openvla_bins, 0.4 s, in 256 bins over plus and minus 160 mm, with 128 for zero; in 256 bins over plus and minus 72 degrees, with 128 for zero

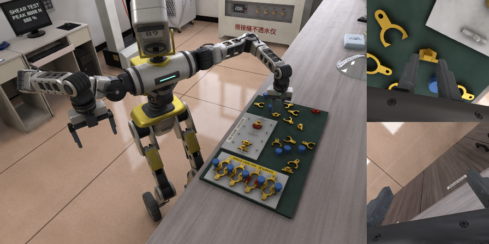R -293 51 904, 8 77 63, 87 -36 34, 110. L 465 -64 1325, 8 77 63, -94 -15 31, 26. Base. Camera 881, -8 -77 -63

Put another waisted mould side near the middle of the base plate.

128 128 128 128 128 128 255 129 139 136 128 128 128 60 128 128 128
